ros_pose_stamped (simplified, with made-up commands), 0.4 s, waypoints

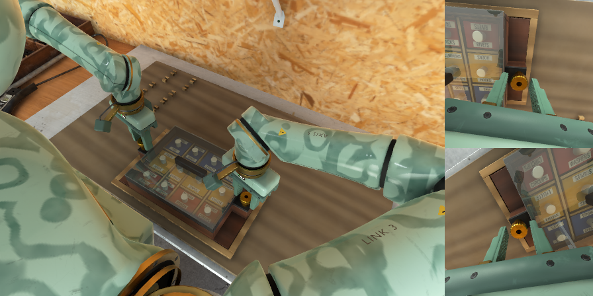R 398 -153 94, 0 0 -100, 22 98 0, 38. L 396 157 94, 0 0 -100, 15 99 0, 38. Base. Camera 114 -270 639, 53 34 -78, 54 -84 0
right_pose: {position: {x: 0.3980, y: -0.1532, z: 0.0937}, orientation: {x: 0.111, y: 0.994, z: -0.002, w: 0.001}}
right_gripper: {position: 0.0383}
left_pose: {position: {x: 0.3961, y: 0.1565, z: 0.0936}, orientation: {x: -0.077, y: -0.997, z: -0.001, w: 0.000}}
left_gripper: {position: 0.0379}
base: {forward: 0.0000, left: 0.0000, turn_left: 0.000}

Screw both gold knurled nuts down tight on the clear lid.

right_pose: {position: {x: 0.3975, y: -0.1532, z: 0.0932}, orientation: {x: 0.111, y: 0.994, z: -0.002, w: 0.000}}
right_gripper: {position: 0.0003}
left_pose: {position: {x: 0.3959, y: 0.1565, z: 0.0939}, orientation: {x: -0.077, y: -0.997, z: -0.001, w: 0.000}}
left_gripper: {position: 0.0000}
base: {forward: 0.0001, left: -0.0001, turn_left: 0.000}
